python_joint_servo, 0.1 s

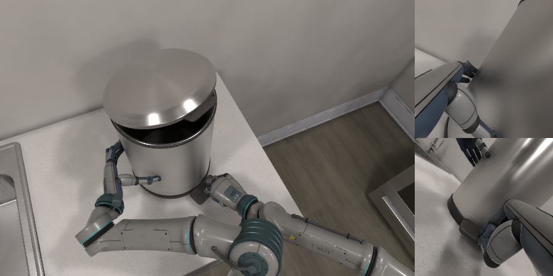R joints 117 -8 74 85 58 18 -124, 423 362 953, 17 46 -87, 28 82 49, 0, tips 21 45 80, 17 52 120, 6 36 86, -9 31 78, -19 32 71. L joints 139 -4 -88 122 -94 104 113, 391 548 1085, 86 -37 -35, -40 -92 0, 93, tips 15 25 115, 20 -120 108, 4 -121 112, -12 -117 113, -29 -112 91. Torso joints 669. Camera 126 283 1829, 46 15 -87, 38 -92 4
right.servo_j([2.035, -0.132, 1.296, 1.490, 1.013, 0.323, -2.162])
right.gripper.move(0.000)
right.move_thumb(0.021, 0.045, 0.080)
right.move_index(0.017, 0.052, 0.120)
right.move_middle(0.006, 0.036, 0.086)
right.move_ring(-0.009, 0.031, 0.078)
right.move_little(-0.019, 0.032, 0.071)
left.servo_j([2.422, -0.078, -1.543, 2.129, -1.643, 1.824, 1.979])
left.gripper.move(0.093)
left.move_thumb(0.015, 0.025, 0.115)
left.move_index(0.020, -0.120, 0.108)
left.move_middle(0.004, -0.121, 0.112)
left.move_ring(-0.012, -0.117, 0.113)
left.move_little(-0.029, -0.112, 0.091)
torso.move(0.669)

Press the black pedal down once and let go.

right.servo_j([1.988, -0.156, 1.273, 1.468, 0.965, 0.323, -2.145])
right.move_index(0.018, 0.048, 0.119)
right.move_ring(-0.009, 0.031, 0.079)
right.move_little(-0.020, 0.032, 0.071)
left.servo_j([2.415, -0.073, -1.539, 2.118, -1.636, 1.819, 1.988])
left.move_thumb(0.015, 0.022, 0.116)
left.move_index(0.021, -0.119, 0.109)
left.move_middle(0.004, -0.121, 0.113)
left.move_ring(-0.013, -0.117, 0.113)
torso.move(0.667)
